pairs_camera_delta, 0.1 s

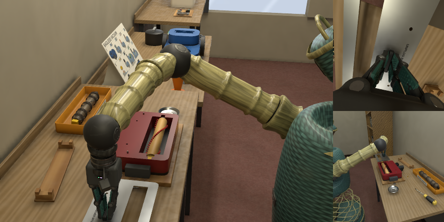R -158 258 1092, -1 90 44, -99 -7 12, 12. Camera 744, 2 -90 -44

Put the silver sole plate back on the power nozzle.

position x=+1 y=-39 z=-13 grip=-12
